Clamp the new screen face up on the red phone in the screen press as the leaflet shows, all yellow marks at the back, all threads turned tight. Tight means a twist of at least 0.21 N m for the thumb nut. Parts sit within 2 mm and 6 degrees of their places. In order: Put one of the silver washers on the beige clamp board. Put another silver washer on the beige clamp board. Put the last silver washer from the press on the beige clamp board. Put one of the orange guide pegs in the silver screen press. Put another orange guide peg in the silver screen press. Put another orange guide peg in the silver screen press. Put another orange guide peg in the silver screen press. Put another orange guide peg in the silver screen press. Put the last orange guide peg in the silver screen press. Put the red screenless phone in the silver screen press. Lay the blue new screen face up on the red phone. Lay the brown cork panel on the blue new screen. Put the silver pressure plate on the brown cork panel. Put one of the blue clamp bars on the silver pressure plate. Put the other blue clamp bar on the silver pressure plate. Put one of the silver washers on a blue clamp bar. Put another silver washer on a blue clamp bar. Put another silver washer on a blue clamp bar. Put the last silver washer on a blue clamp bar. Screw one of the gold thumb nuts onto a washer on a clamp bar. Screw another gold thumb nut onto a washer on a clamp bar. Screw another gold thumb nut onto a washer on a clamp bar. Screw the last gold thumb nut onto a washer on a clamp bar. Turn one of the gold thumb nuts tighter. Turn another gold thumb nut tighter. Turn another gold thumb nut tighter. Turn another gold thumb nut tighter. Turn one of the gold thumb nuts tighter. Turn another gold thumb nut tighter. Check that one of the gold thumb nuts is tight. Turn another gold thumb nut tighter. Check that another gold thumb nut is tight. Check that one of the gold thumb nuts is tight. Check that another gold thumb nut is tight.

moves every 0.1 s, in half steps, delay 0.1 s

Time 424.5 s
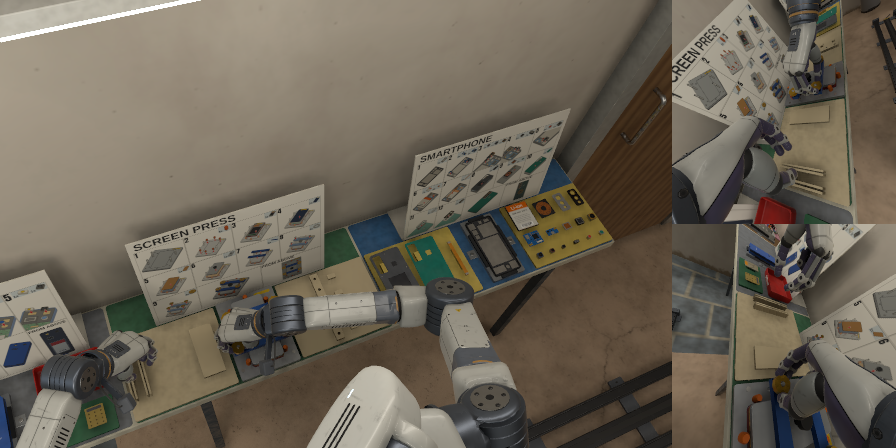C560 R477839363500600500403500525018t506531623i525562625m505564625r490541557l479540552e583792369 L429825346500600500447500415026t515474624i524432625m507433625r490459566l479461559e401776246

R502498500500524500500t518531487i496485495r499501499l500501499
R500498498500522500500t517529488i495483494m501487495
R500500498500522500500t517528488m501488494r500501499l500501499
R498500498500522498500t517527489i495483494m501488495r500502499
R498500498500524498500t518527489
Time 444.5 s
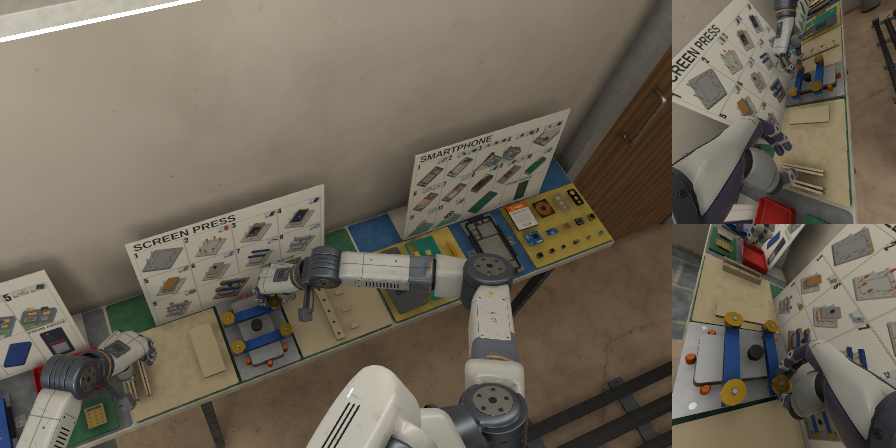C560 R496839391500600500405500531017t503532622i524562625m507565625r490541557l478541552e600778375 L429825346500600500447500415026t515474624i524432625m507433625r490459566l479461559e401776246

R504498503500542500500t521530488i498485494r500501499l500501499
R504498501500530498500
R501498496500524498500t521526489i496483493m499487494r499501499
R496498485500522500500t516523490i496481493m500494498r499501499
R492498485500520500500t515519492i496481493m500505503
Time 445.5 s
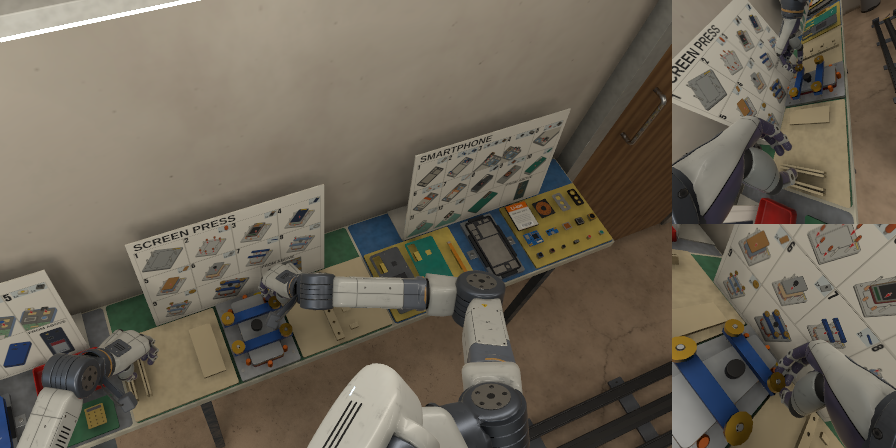C560 R497839392500600500436500577008t505538621i525565626m506556622r490543556l478542551e596786371 L429825346500600500447500415026t515474624i524432625m507433625r490459566l479461559e401775246

R492498489500520500500t511514496
R492498487498518500500t511511497i498486496m500496499
R492498485498516500500t511507499i498489497m500499500
R490498484498524500500t510503501i499491498m500501501
R490498484498538500500t510500501i499493498m500502501
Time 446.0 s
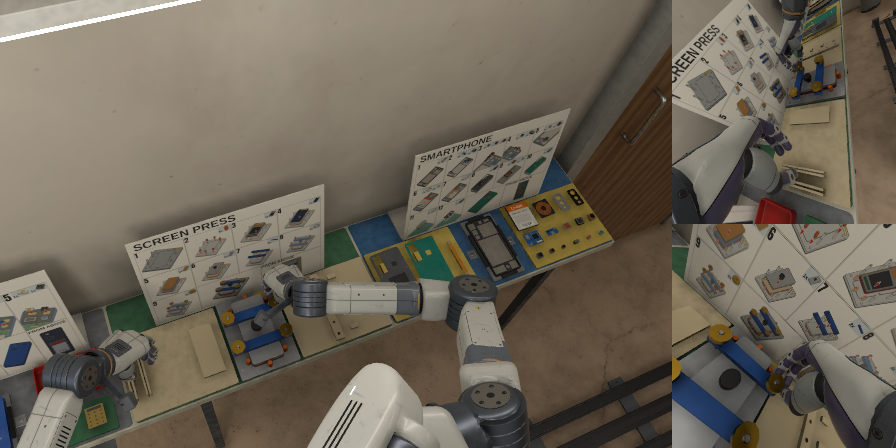C560 R497839393500600500451500587004t505539621i524563626m506554623r490543556l478542551e593789370 L429825346500600500447500415026t515474624i524432625m507433625r490459566l479461559e401776247

R490498484498550500500t510498502i499494499m500503501
R488500484498556500500t511496502i499495499r500499501l501500501e443524489
R486500484500556498500t511495502i499496499m500502501r500499503l501499502
R488500488500556498500i499496499m500502501r500499504l501499503
R489500490498542500500t510500501r500499504l500499503
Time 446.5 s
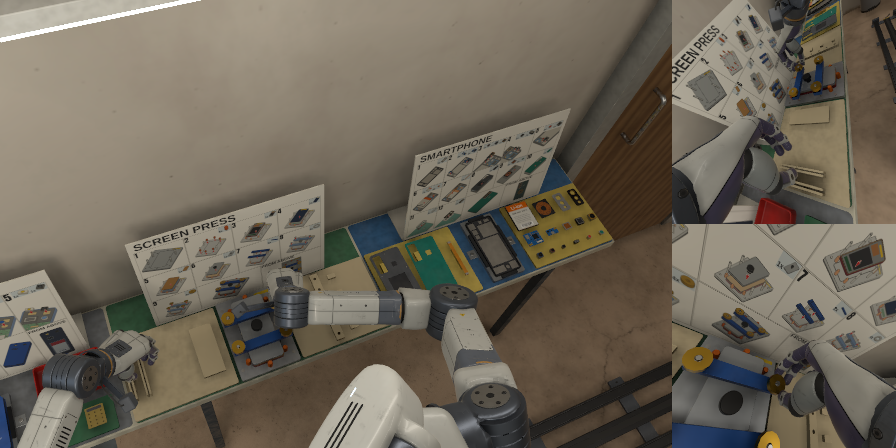C560 R497839392500600501493499600014t505532623i525563626m506559625r490542559l479541553e582794367 L429825346500600500447500415026t515474624i524432625m507433625r490459566l479461559e401776247

R489500492498522500500r500499503l500499503
R491500492t511502500i499495498m500498499
Rt510504500
Rt504509498i499494498r500500499l501500499
R498500500500500500500t503514497i498492498m500495498r500501498
Rt503517496i498491498m500493498r500500497l501501498
Rr500501497l500501498
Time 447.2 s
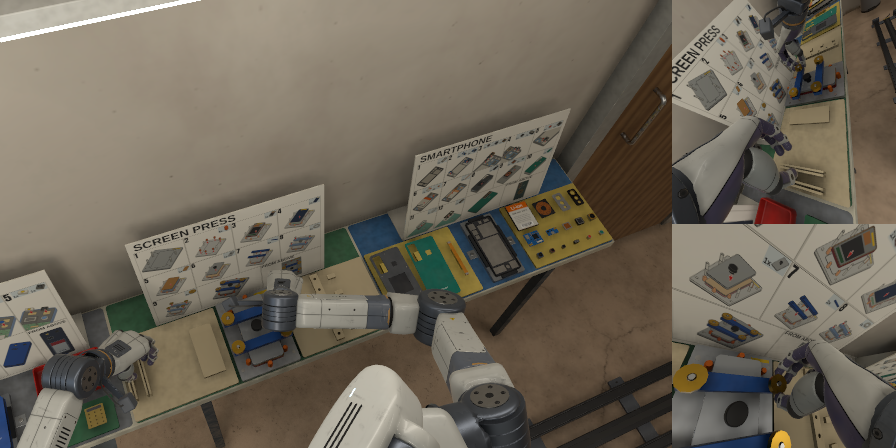C560 R497839391500600501504499600018t509529624i525564626m506560625r490542560l479540555e579796365 L429825346500600500447500415026t515474624i524432625m507433625r490459566l479461559e401776246

Rm500495498l500501498
R500500500500500500500t503516496r500501497l500501498
hold
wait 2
Rt502515496r500501499l500500499
R496500499t501507498i499496499m500498499
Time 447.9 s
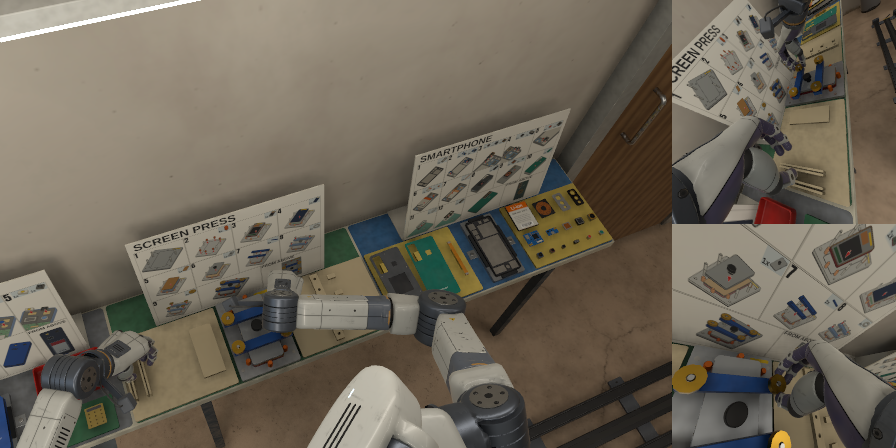C560 R497839391500600501504499600017t508530624i525564626m506559625r490543556l478541551e580796365 L429825346500600500447500415026t515474624i524432625m507433625r490459566l479461559e401776246

R492500497498498500500t500499500i500501500m500501500r500499500l500500501
R493500495t500498500i500502500m500502500r500499501l500500501
R495500495498498500500t501496500i500504500m500504500
Rt503489500i500511499m500512499r500499502l501499502
Rt505491500i499509499m500513499r500500504l501498503
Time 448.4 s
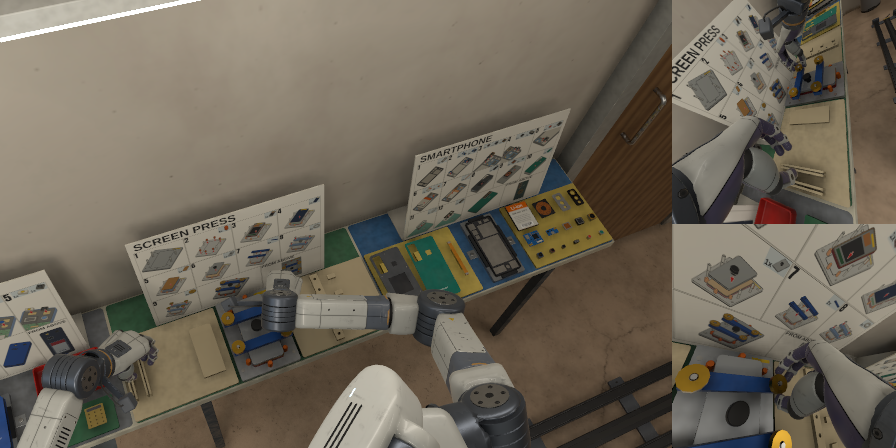C560 R496839391500600500503500600029t509524624i525569626m506566626r490542557l478541552e579796365 L429825346500600500447500415026t515474624i524432625m507433625r490459566l479461559e401776246

Rt505496500i499504499m501509499r500499503l500499502
Rt504501500m501502500l501498503
Rm500498500r500498504l501498503
R500500500i500499500
Rl500500502
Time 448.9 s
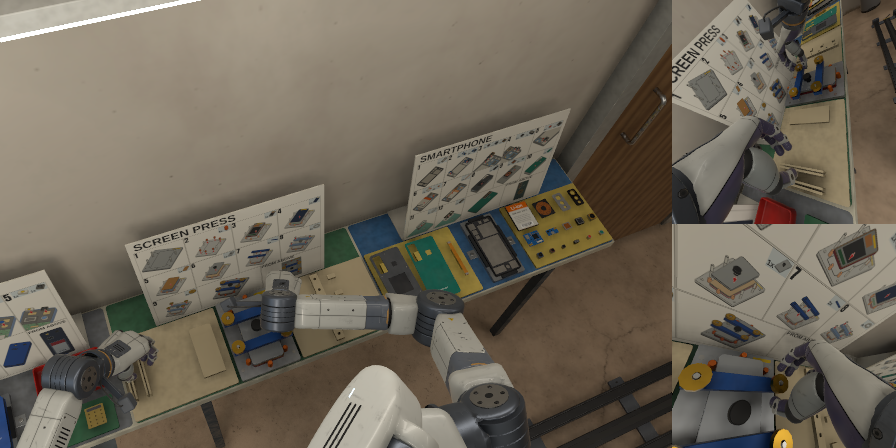C560 R496839391500600500503500600038t514521624i524573625m506573625r490540563l479538557e579796365 L429825346500600500447500415026t515474624i524432625m507433625r490459566l479461559e401776246

Rt501500500r500500502
R500500500500480500500
R500500500500448500500l500501501
R502502502500422500500r500501501e571468522
R502500500500410500500l500501501
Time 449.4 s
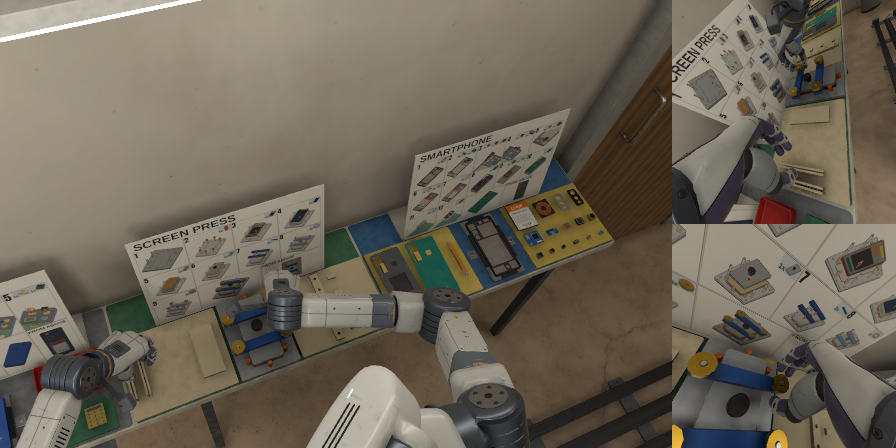C560 R496839391501600500475500597037t515521624i524573625m506573625r490540565l479539559e586793367 L429825346500600500447500415026t515474624i524432625m507433625r490459566l479461559e401776246

R502500500498410502500
R502500498498410502500
R500498500498408502500e553448525
R500498502500408502500
R500498502500410502500
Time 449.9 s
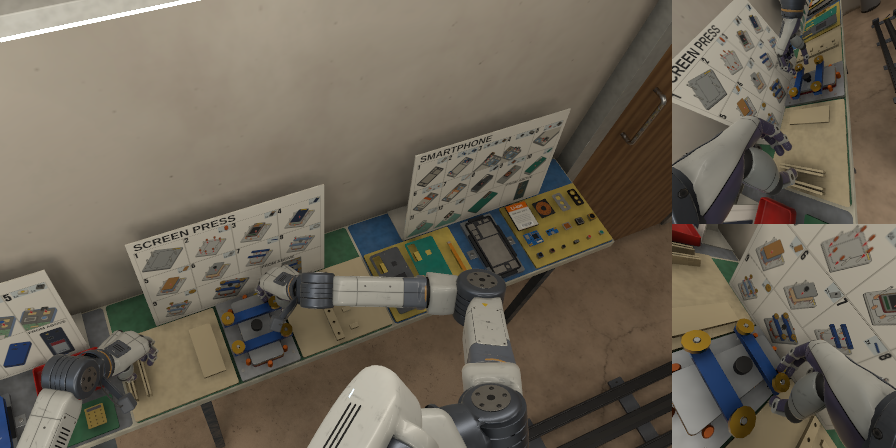C560 R496839391501600500416501553037t515521624i524573625m506573625r490540566l479539559e599782373 L429825346500600500447500415026t515474624i524432625m507433625r490459566l479461559e401776246

R502500502498414502500
R500498502498414502500e494446525
R499498504498416502500
R497498504500416502500
R498500502498414502500
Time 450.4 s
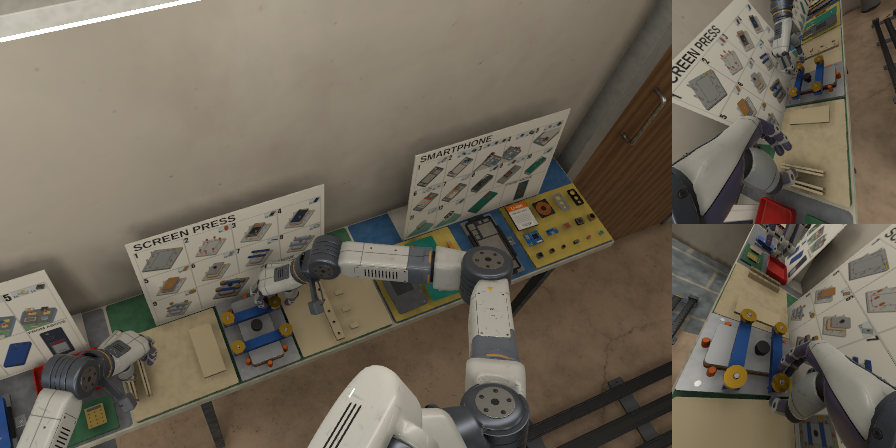C560 R496839391501600500401501487037t515521624i524573625m506573625r490540566l479539559e597772378 L429825346500600500447500415026t515474624i524432625m507433625r490459566l479461559e401776246

R498498502498422502500
R498498500498452502500
R500500500500482502500
hold
hold
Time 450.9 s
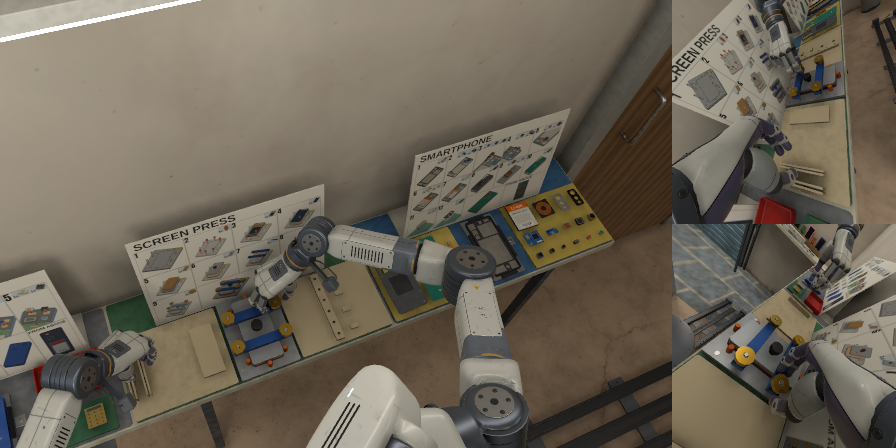C560 R496839391500600499412500453037t515521624i524573625m506573625r490540566l479539559e590774378 L429825346500600500447500415026t515474624i524432625m507433625r490459566l479461559e401776247

R500500500t500503500i500496500m500497500
Rt500511500i500488500m500489500
Rt500511500i500488500m500489500
Rt500507500i500499500m500497500
R502500500t501504498i499498498m500499498
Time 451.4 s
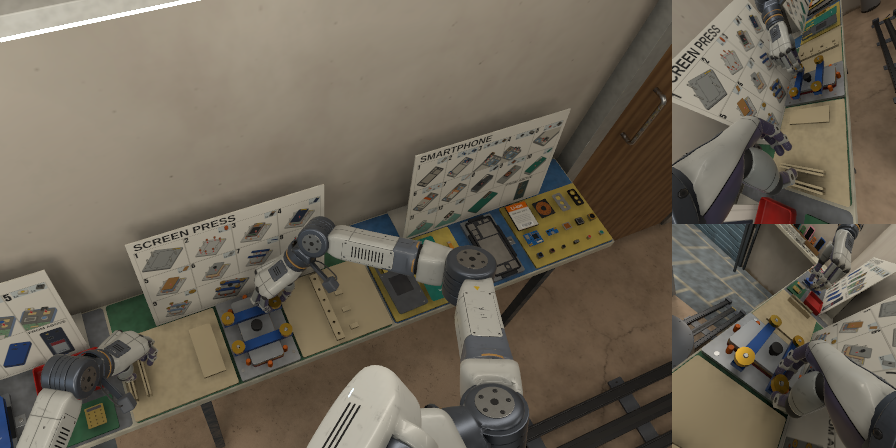C560 R496839391500600499412500453023t515527625i524565626m506566626r490540566l479539559e590774378 L429825346500600500447500415026t515474624i524432625m507433625r490459566l479461559e401776246

Rt502519493i498491496m500493496r500500497l500500498
Rt504530487i497483494m500485493l501500497
Rt504531487i497482494m500484493r500500497
Rt504532486i497480493m499482492r500500497l501501498
R500498500500524498500l500500498
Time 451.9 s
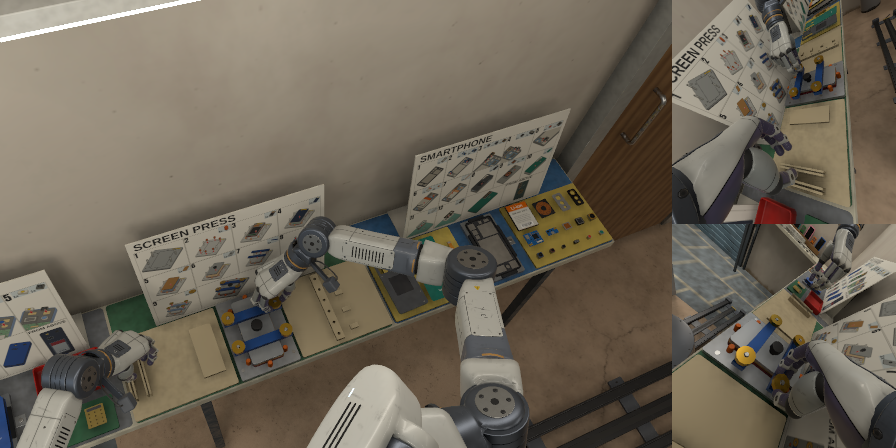C560 R496839391500600499412500453020t515530623i524565625m506566624r491540562l479540556e590774378 L429825346500600500447500415026t515474624i524432625m507433625r490459566l479461559e401776246

R500500500500556498500m500483493r500500497l500500498
R500498500502574500500m501485494l500500498e544480501
R502498502502576500500r499500497l500501498
R502500502500572500500
R502500500500568500500t512532486m499483493r500501498l500501498
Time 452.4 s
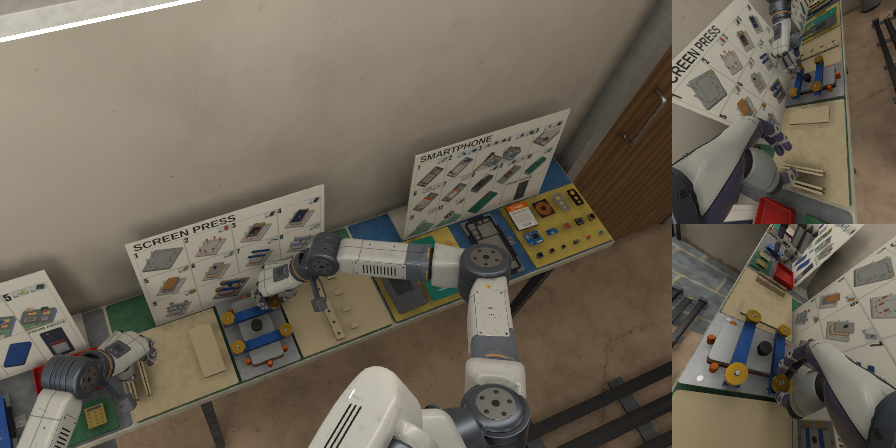C560 R496839391501600500400501503018t508531623i525564625m506565625r490540558l479540553e598771378 L429825346500600500447500415026t515474624i524432625m507433625r490459566l479461559e401776246

R502500500500566500500
R502498500500564500500t516532486m499483492r500501499
R502498502500552500500t519531486i497484494r499501499l500501499
R500498498500538498500
R500498498500528498500t521529487i495482493m500486494r500501499
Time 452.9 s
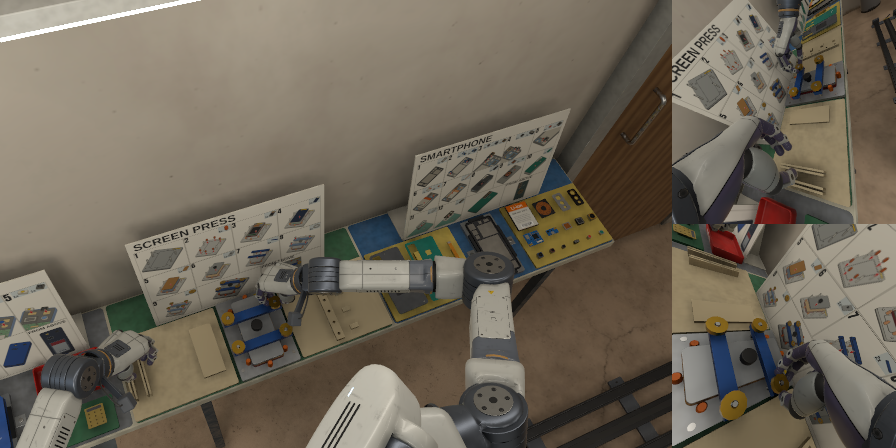C560 R496839391500600499411500546014t504534621i527563625m506563624r490542556l478542551e600776376 L429825346500600500447500415026t515474624i524432625m507433625r490459566l479461559e401776247

R500500498500494500500
Rt523528487i494480492r500501499
Rm499492496
Rt517528487i495478492m499495498
Ri495476491m500501501
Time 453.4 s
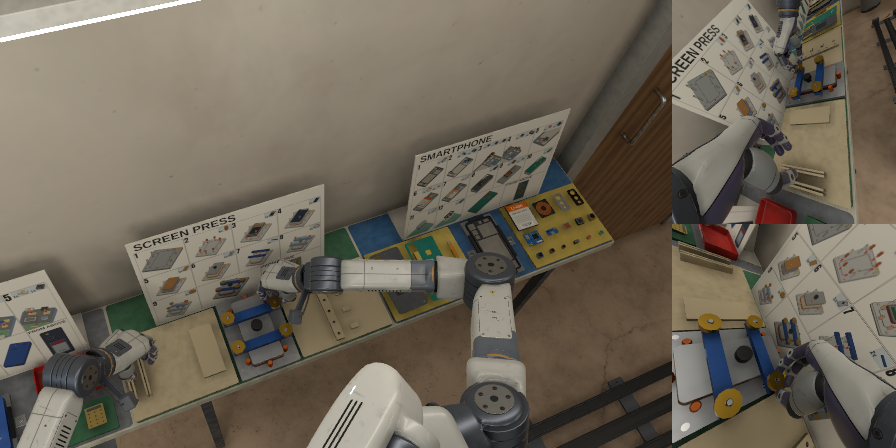C560 R497839393500600500410500544010t511535622i524566625m505553620r490543556l478542551e600776376 L429825347500600500447500415026t515474624i524432625m507433625r490459566l479461559e401776247

R498498498500500500500t516526488m500503502
hold
hold
Rt514525488i497478492m500495497
hold
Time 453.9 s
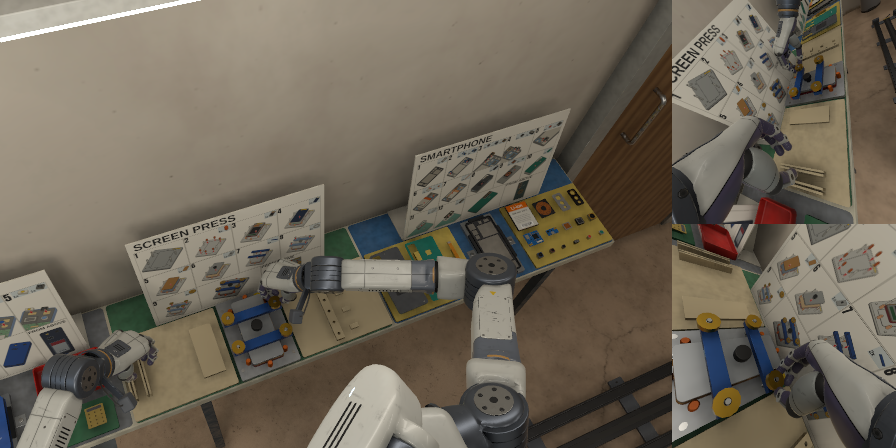C560 R497839393499600500410499544011t513535622i523567625m505555621r490543556l478542551e601776376 L429825346500600500447500415026t515474624i524432625m507433625r490459566l479461559e401776246

R500500498500500500500
hold
Rt513528488i498474491m500497500
Rt508523490
Ri499478492m500497500
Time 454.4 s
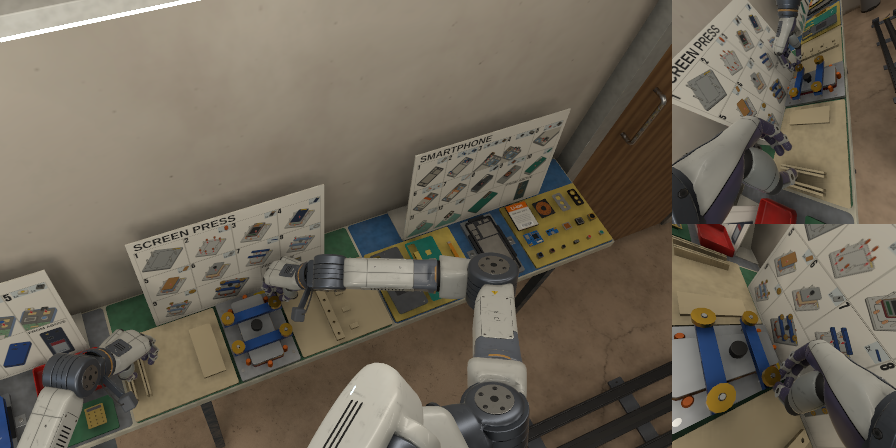C560 R499839395499600501411499545000t519541621i521561625m505549619r490543556l478542551e602776376 L429825347500600500447500415026t515474624i524432625m507433625r490459566l479461559e401776247

R488498484t507521490i499477491m500497499
Rt506519492i500480493
R487498478t503508497i500492498m500499500
R485498467496496499500t501499500i499502500m500502501
R483500465t501497500i499504500m500505501
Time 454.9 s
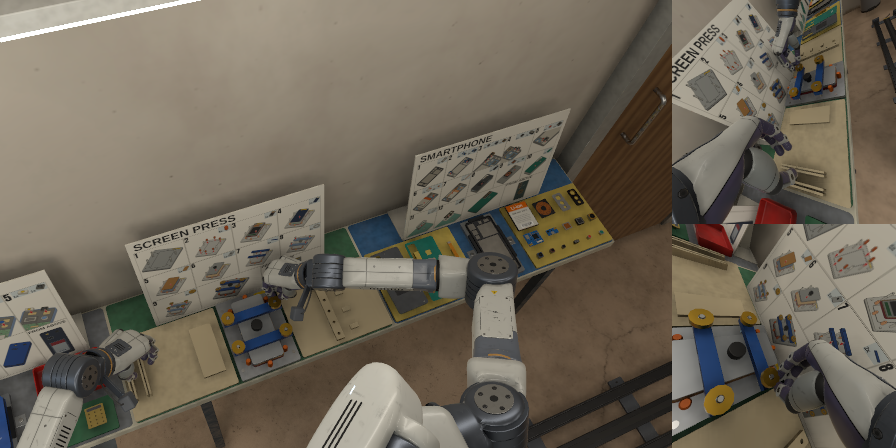C560 R498839395500600501411499545000t515540622i520561626m505547619r490543556l478542551e601776376 L429825347500600500447500415026t515474624i524432625m507433625r490459566l479461559e401776247

Rt503496500i500505499m500507501
Rt505487501i501510499m500517503r500499504l501498502
Rt507485501i502510498m501517504r500499503l500499502
R494500487t507486501i503509499m501521505r500498507l501498506
Rt500493501i502500500m502517504r500499504l500500504
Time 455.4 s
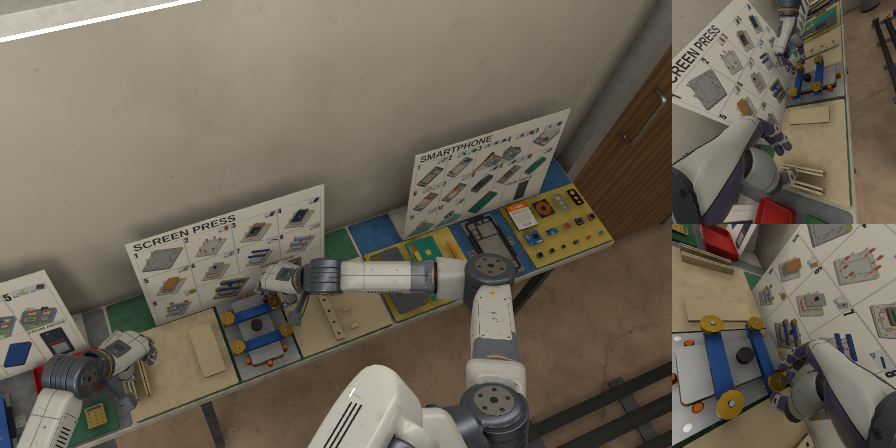C560 R496839391499600500410499544036t518521623i523576624m506568624r490541560l478540554e600776376 L429825346500600500447500415026t515474624i524432625m507433625r490459566l479461559e401776246

Rt498499501m501507502l500499502
Rt497502501i500496501m500499501r500500502l500500502
Rr500499503
Rr500500502
R500498500r500500502l500500501
